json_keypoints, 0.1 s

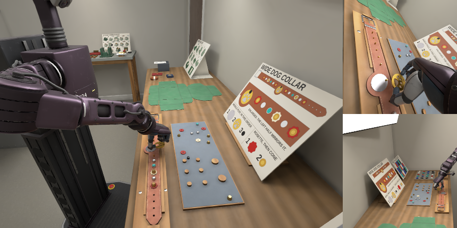R 437 -57 924, 1 0 -100, 50 87 0, 22, tips 13 15 91, 14 62 92, 5 38 53, -9 35 47, -18 35 43. Camera 642 -545 1339, -26 84 -48, 96 28 -4
{"arm": {"points": [435.6, -57.0, 1043.7, 426.3, -75.3, 923.6, 447.3, -38.8, 923.8], "thumb": [13.2, 15.1, 91.1], "index": [13.5, 61.9, 92.0], "middle": [5.2, 37.6, 52.9], "ring": [-8.6, 35.1, 47.4], "little": [-18.3, 34.9, 42.5]}}

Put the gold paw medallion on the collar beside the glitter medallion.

{"arm": {"points": [405.1, -56.4, 1037.5, 399.5, -68.7, 917.5, 410.9, -44.3, 917.5], "thumb": [13.5, 24.0, 88.8], "index": [14.6, 53.2, 89.3], "middle": [5.2, 37.6, 52.8], "ring": [-8.9, 35.4, 47.1], "little": [-18.1, 35.1, 42.2]}}
